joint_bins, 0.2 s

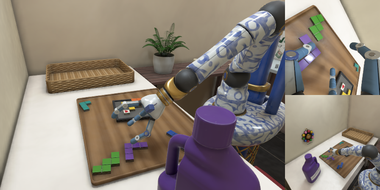R joints -47 35 -58 118 -9 -3 108, 618 -104 87, 65 -42 -63, -20 -90 39, 102, tips 0 -59 147, 51 29 147, -51 30 147. Torso joints 499. Camera 961 347 471, -61 -67 -42, -75 67 2

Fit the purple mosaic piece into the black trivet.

113 155 121 119 147 125 140 183 128 128 128 128 128 128 128 128 128 128
